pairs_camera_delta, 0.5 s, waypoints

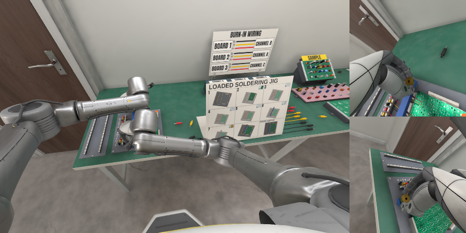R -205 117 629, -4 67 75, -84 -43 34, 18, tips 15 31 134, 26 65 136, 7 65 135, -11 46 60. L -236 -44 772, 0 66 75, 84 41 -36, 19, tips 16 -33 134, 25 -69 135, 7 -68 135, -11 -44 69. Base. Camera 598, 0 -66 -75

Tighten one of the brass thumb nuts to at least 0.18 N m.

R: position x=+0 y=+1 z=-1 rotation rx=-0.7 ry=+34.2 rz=+35.0 grip=-14 thumb thumb_x=-1 thumb_y=+3 thumb_z=-1 index index_x=-1 index_y=-2 index_z=+0 middle middle_x=+0 middle_y=-2 middle_z=+0 ring ring_x=+0 ring_y=-1 ring_z=+1 | L: position x=+0 y=+0 z=+0 rotation rx=+0.1 ry=+32.1 rz=+36.0 grip=-15 thumb thumb_x=+0 thumb_y=-3 thumb_z=-1 index index_x=+0 index_y=+2 index_z=+0 middle middle_x=+0 middle_y=+2 middle_z=+0 ring ring_x=+0 ring_y=+0 ring_z=-3 | base forward=+0 left=+0 turn_left=+0.0
